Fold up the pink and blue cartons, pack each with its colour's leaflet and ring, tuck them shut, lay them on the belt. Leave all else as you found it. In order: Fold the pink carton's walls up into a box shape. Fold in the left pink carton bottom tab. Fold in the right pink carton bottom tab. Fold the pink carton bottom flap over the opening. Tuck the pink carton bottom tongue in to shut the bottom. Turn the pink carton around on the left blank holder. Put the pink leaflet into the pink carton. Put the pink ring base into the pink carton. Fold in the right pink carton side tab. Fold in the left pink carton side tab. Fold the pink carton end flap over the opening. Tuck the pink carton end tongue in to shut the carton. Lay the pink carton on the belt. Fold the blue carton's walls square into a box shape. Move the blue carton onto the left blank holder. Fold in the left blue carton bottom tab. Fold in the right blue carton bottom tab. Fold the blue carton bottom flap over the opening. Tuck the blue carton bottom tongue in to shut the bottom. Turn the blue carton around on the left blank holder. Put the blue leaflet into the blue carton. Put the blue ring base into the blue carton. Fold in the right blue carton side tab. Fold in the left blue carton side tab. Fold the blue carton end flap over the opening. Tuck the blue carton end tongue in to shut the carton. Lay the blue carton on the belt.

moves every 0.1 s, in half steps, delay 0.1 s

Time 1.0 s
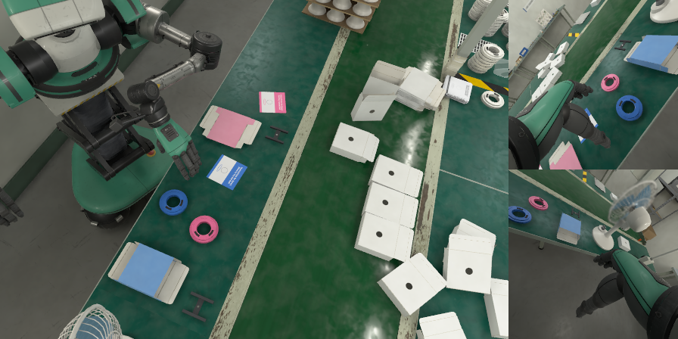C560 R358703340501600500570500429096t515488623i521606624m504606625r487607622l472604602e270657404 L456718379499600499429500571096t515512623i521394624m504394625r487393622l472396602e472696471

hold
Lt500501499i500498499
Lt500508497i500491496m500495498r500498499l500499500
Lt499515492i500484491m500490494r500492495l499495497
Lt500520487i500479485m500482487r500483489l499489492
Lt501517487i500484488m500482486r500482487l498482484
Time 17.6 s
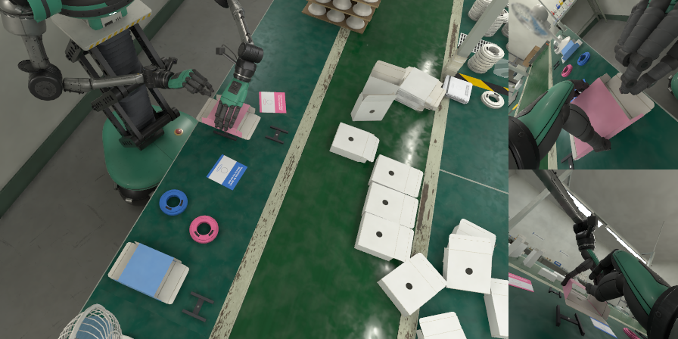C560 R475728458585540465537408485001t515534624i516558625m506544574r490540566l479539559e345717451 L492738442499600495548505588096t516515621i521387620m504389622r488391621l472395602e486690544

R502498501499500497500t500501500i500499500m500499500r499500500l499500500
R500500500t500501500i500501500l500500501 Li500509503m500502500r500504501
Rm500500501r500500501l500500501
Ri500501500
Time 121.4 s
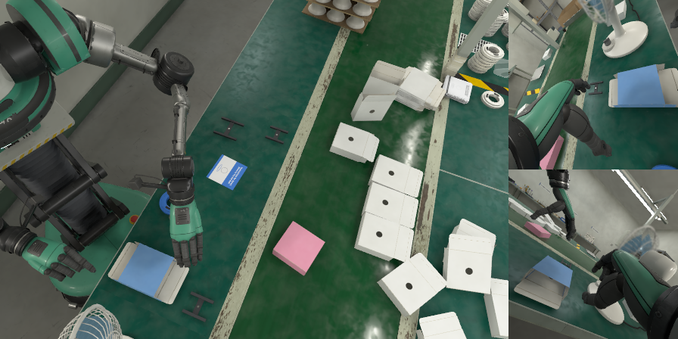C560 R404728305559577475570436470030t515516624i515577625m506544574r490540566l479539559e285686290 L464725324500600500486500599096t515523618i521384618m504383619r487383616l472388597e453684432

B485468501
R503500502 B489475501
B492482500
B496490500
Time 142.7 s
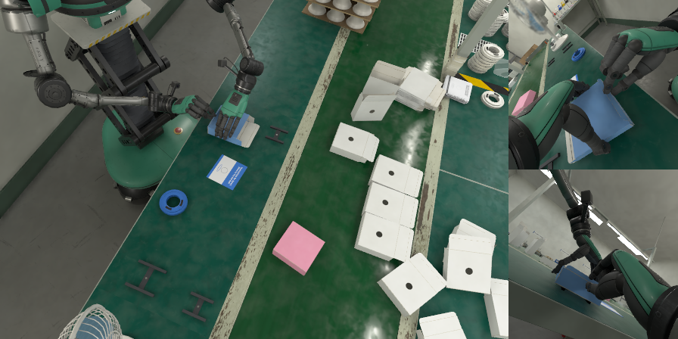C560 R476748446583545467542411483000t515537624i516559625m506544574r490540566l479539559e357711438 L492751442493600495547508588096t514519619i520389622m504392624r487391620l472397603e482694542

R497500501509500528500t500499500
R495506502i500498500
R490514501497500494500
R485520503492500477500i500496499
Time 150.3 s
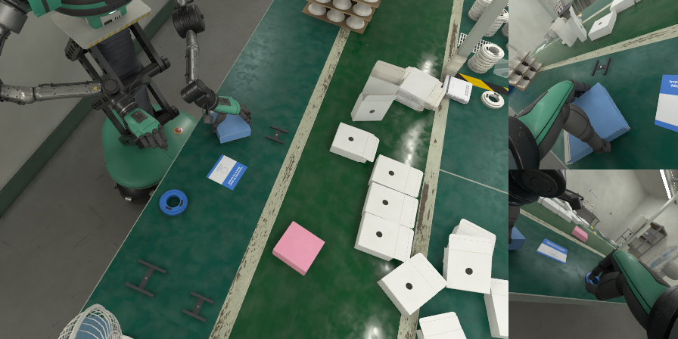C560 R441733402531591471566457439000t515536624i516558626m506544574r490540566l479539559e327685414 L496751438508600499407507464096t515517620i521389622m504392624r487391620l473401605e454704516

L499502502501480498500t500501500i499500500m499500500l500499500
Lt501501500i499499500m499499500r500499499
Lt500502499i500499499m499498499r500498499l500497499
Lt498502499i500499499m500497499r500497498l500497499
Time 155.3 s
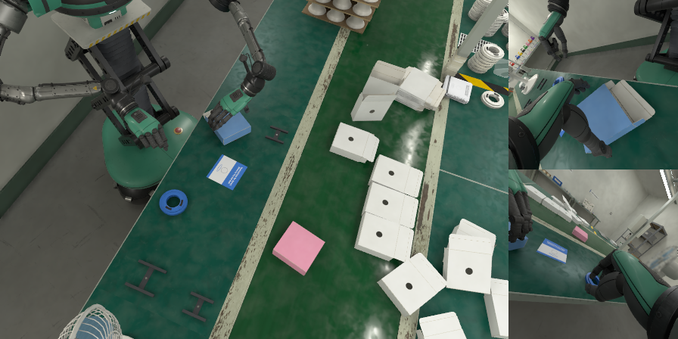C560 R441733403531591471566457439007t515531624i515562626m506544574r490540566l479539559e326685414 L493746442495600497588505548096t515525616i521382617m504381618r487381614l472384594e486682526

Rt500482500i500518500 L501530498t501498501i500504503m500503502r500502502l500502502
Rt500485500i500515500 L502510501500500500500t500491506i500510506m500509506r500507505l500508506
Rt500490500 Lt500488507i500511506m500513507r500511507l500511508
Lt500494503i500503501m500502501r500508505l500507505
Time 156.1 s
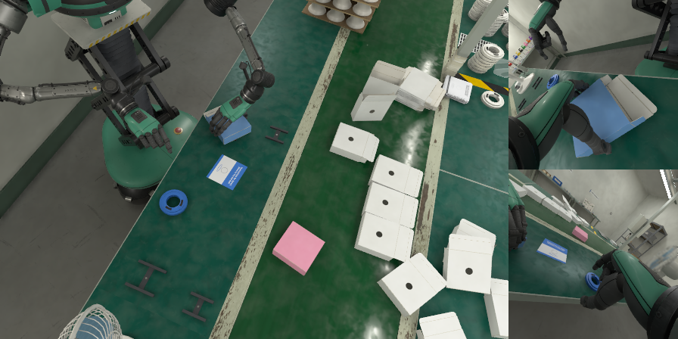C560 R441733402531591471566457439042t515508625i515585626m506544574r490540566l479539559e326685414 L493751442495600497588505547096t516519618i521389621m504386620r487391621l472394601e483683523

L500496500t499493503i500507504
L500494500i500508504
R505500498501500503500 L500492500t500493502i499510504
R540508490506494510500 L503482499501494503500i499512504m500501501
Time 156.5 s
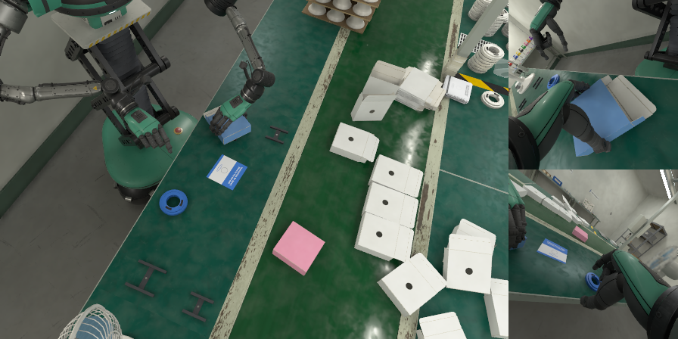C560 R441733403531591471567458439042t515508625i515585626m506544574r490540566l479539559e326685414 L493751442495600498588506547096t515517620i521387621m504390622r487393621l472397603e483683523

R578514484513490519500 L504470500504486509500
R603516480517486523500 L509464500508472518500t499494502i500510504r501503501e513490514
R608516480517486523500 L513464501510458526500e514492520
R608514480517486523500 L515464502513450530500
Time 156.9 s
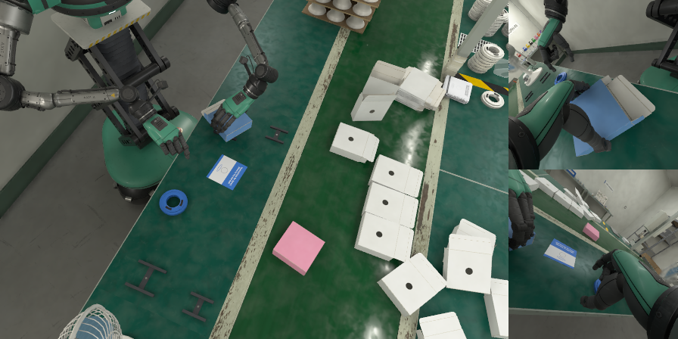C560 R456736399521596482575472440042t515508625i515585626m506544574r490540566l479539559e340688412 L494745442487599500580511559096t516517620i521387621m504390623r487393621l472397603e485682525

R605514481517486523500 L517466503515448531500
R606514479517486523500 L519466504513450530500
R604518478515486522500 L522468506513450530500t498494501i499511504m501502500
R599516480514486520500 L522472506511454529500
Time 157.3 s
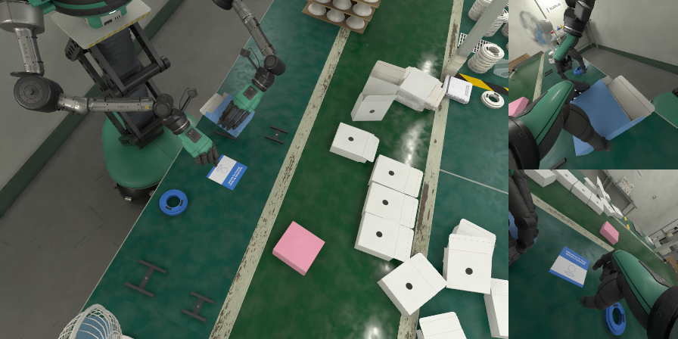C560 R477740395505600495584493446042t515508625i515585626m506544574r490540566l479539559e365688412 L497737442465594500550519585096t516516621i522386621m504390623r487393621l472397603e487682530

R590514482513488519500 L520476505510458526500
R568510485510492515500 L520476505511460525500
R534504492 L523476508512456527500
L526474508511452529500t498496501e509498546
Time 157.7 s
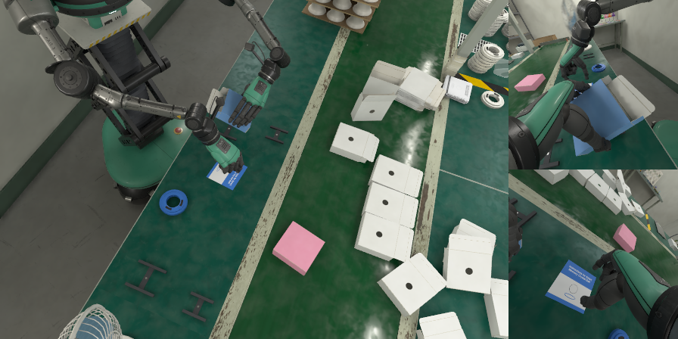C560 R493742392493600504588508453042t515508625i515585626m506544574r490540566l479539559e391681419 L501732443448585494518518597096t516516620i521387621m504391623r487393621l472397603e489683537

R498500499 L526476508511452529500
L519480506510460524500
L511490504506476515500
L506496501
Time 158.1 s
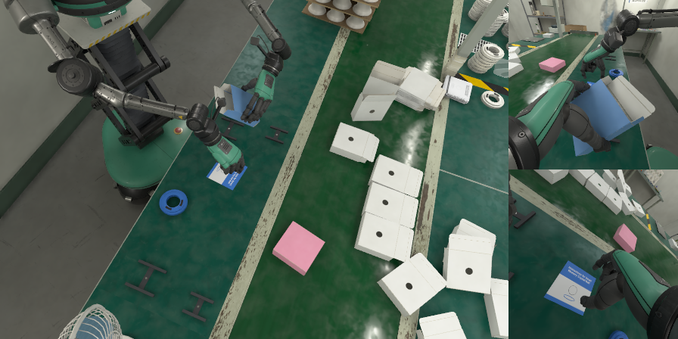C560 R493742392494600503588507452042t515508625i515585626m506544574r490540566l479539559e393680421 L505727444437576482485511598096t515516620i521387621m504391623r487393621l472397603e490683546

L500500500502498501500
L500498500
hold
hold
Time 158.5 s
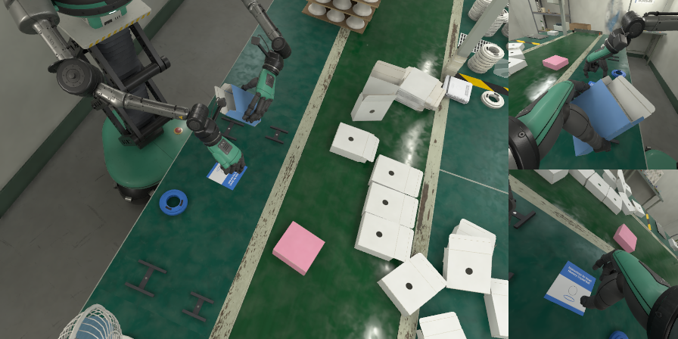C560 R493742392494600503588507452042t515508625i515585626m506544574r490540566l479539559e393681421 L505727444436575482483510598096t515517620i521387621m504391623r487393621l472397603e490683547

Lt499495501m500502501r501505501
hold
R506516501
R520554505
R524574507
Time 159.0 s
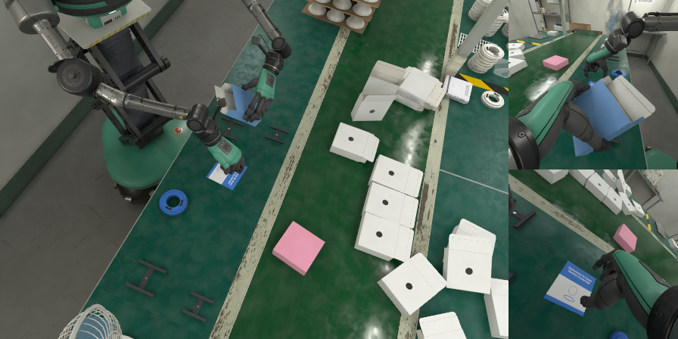C560 R494743392494600503588507452042t515508625i515585626m506544574r490540566l479539559e394681421 L505727444436575482483510598096t515517620i521388621m504391623r488393621l472397603e490683547

R515560506
R498532503
R482512508
R463506516
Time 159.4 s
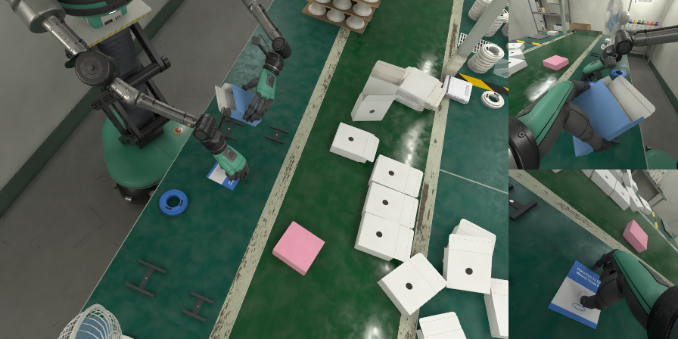C560 R497755393494600503588507453042t515508625i515585626m506544574r490540566l479539559e401681429 L506727444436575482483510598096t515517620i521388621m504391623r488393621l472397603e490683547

R448504523500498500500e424530452 L498500499
R440504526502496501500i500496500e419526452
R438504529502494501500e423520461
R438504529i500496500
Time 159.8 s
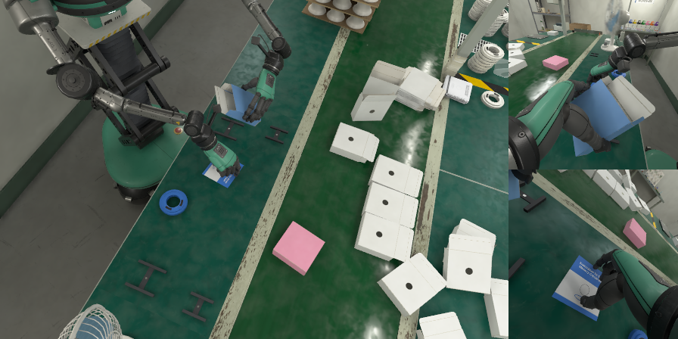C560 R489755397495600503588506454043t515508625i515588626m506544574r490540566l479539559e388686421 L505727444436575482483510598096t515517620i521388621m504391623r488393621l472397603e490683547

R436502528501496503500
R437502526503496504500i501496500
R437502526503494504500
R440504526
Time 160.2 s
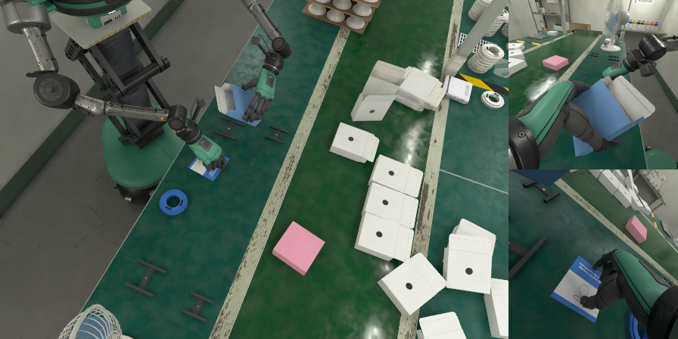C560 R477755403495600502590506456042t515508625i515586625m506544574r490540566l479539559e373690416 L505727444436575482483510598096t515517620i521388621m504391623r488393621l472397603e490683547

R443504523501496503500
R453504519501496503500
R468504512
R483502506
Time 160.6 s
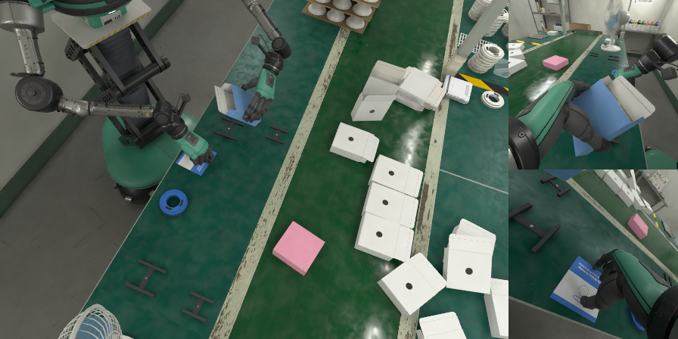C560 R466755407495600502591506459042t515508625i515586625m506544574r490540566l479539559e363691414 L505727444436575482483510598096t515517620i521388621m504391623r488393621l472397603e490683547

R491502504
hold
hold
hold
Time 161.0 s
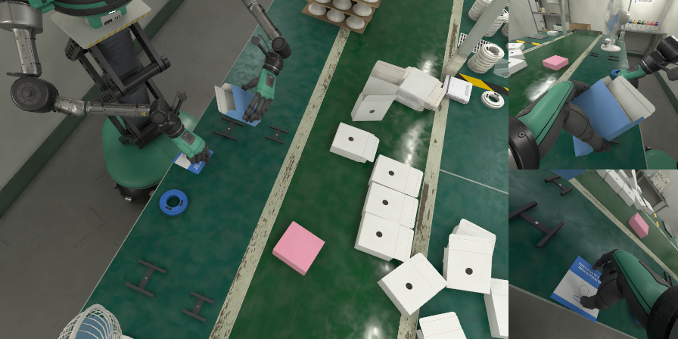C560 R464755408494600503591506460042t515508625i515586625m506544574r490540566l479539559e361691413 L505727444436575482483510598096t515517620i521388621m504391623r488393621l472397603e490683547

R475502511500506500500
R457502519500510500500 Lt500495501i499509503r500505502
R461502517502510501500i500498500
R476502510
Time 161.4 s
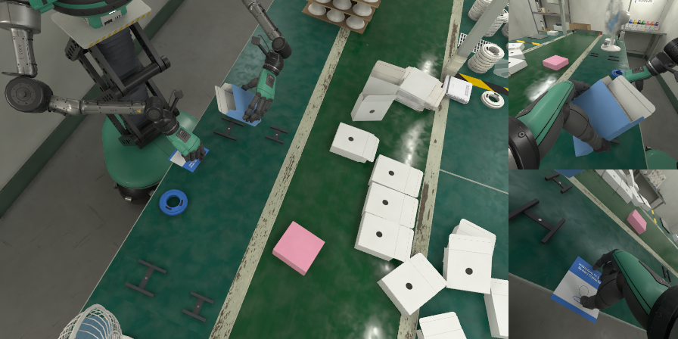C560 R459755410495600503590506456041t515508625i515585625m506544574r490540566l479539559e357691413 L505727444436575482483510598096t516517620i521388621m504391624r487394622l472397603e490683547

R489502503501502503500
hold
R497502501
Lt498494502i500507503r501503501
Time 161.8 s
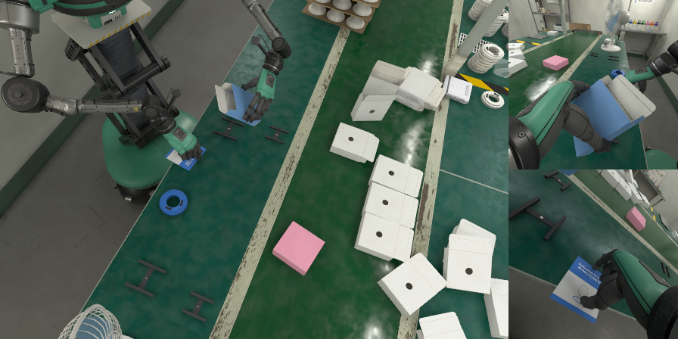C560 R458755411494600503589506454041t515508625i515585625m506544574r490540566l479539559e354691413 L505727444436575482483510598096t516517620i521388621m504391624r487394622l472397603e490683547

Ri499499500
hold
R500500500
R501490498
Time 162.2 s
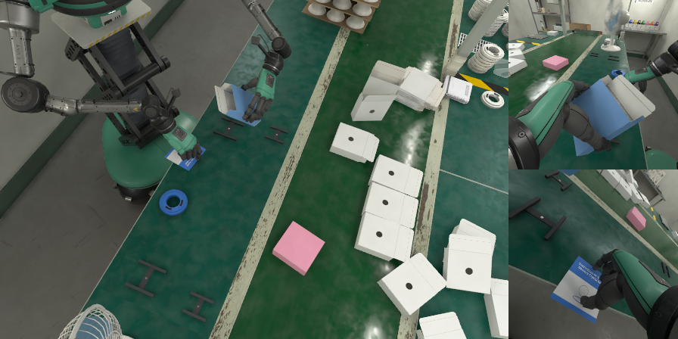C560 R458755411494600503589507455042t515508625i515585625m506544574r490540566l479539559e354691413 L505727444436575482483510598096t516516620i521387621m504391624r488393622l472397603e490683547

R500482500498504499500e499492493
R489480508491526492500i501500500
R474488518483552486500t500501500i500497500 Lt497495501r500505501
R465492522478566478500t500507500i500492500
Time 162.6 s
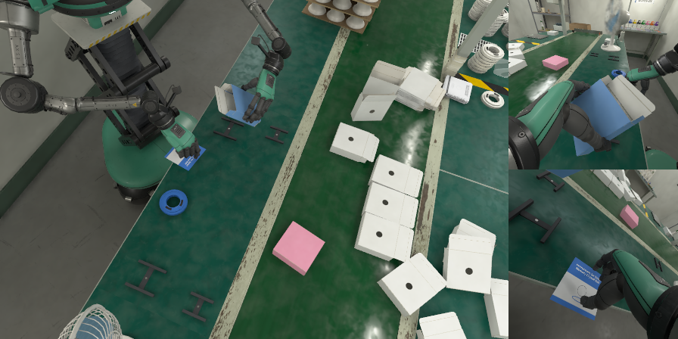C560 R456752412497600500583502444041t515508625i515584625m506544574r490540566l479539559e354691413 L505727444436575482483510598096t516516621i521387621m504391624r488393622l472397603e490683547

R464494523476568477500t500511500i500488500
R466492524476568477500t500510500i500488500
R467494525473564478500t500509500i500495500e516544548
R472498533461542476500t500499500e513536542
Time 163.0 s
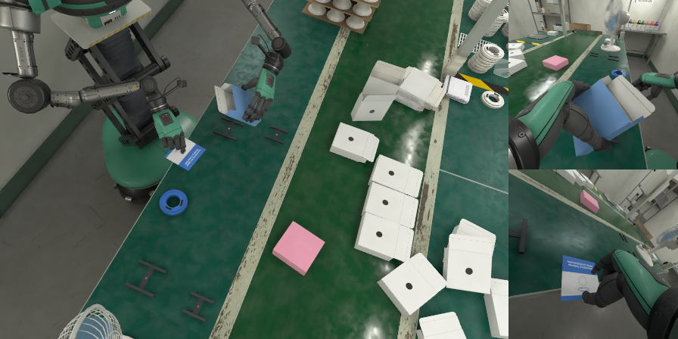C560 R449751416509598482548480414024t515518625i515571625m506543574r490540566l479539559e351700421 L505727444436575482483510598096t515516620i521387621m504391624r487393622l472397603e490683547

R476504539447518475500t501504499i501494499m500500498r500500498l500500499e506530538
R476508546440504476500t500502500i500497500m500500501r500501500l500500501e503528539
R476510546439500475500t500505500m500500501r500500501l500500501e510528540
R478520543439500475500t500502500i500499500m500500501r500500501e520528546
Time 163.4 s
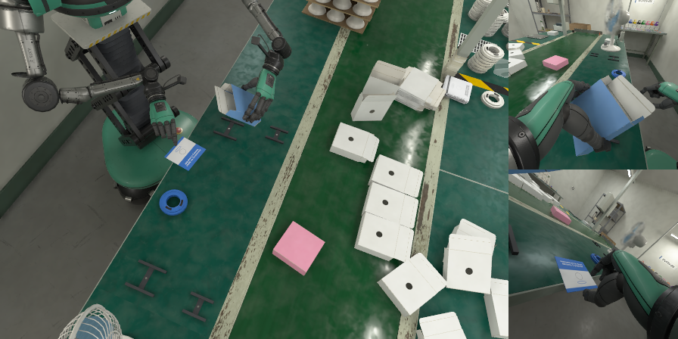C560 R445751422520583448530444423019t515522624i515568625m506543574r490540565l478539559e352706429 L505727444436575482483510598096t515516620i521387621m504391624r487393622l472397603e490683547

R483530534439500475500t501506499i501494499m500500497r500500498l501500498e522534558
R490538522437500474500t500501500i500501500m499500500r500500499l501500500e524538580
R498542508442500477500t500502500i500499500m500500501r500500501e527536586
R508532482462500486500t499500500r500500501l500500501e527518554
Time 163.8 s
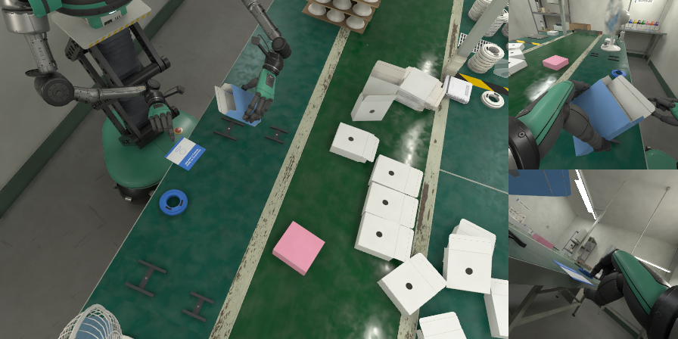C560 R442756427532548418517412455014t515526624i516567625m506543573r490540565l479539559e356713441 L505727444436575482483510598096t515516620i521387621m504391624r487393622l472397603e490683547

R518518455t500504499i500495499m500500499r500500499l500500499
R519504451t500504500i500497500m500501500r500500501l499500500
R511500467i500497501m500500501r500500501l500500501
R503500486t500502501i500498501m500500501r500500501l500500501
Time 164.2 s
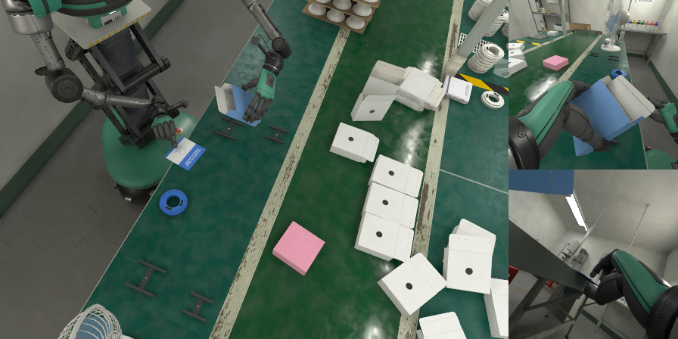C560 R446759420534537414513407465010t515529624i516564625m506544573r490540566l478539559e361715447 L505727444436575482483510598096t515516620i521387621m504391624r487393622l472397603e490683547

Rt500503500i500496500
Rt500504500i501494500
Rt499505500i500494500
Ri500494500
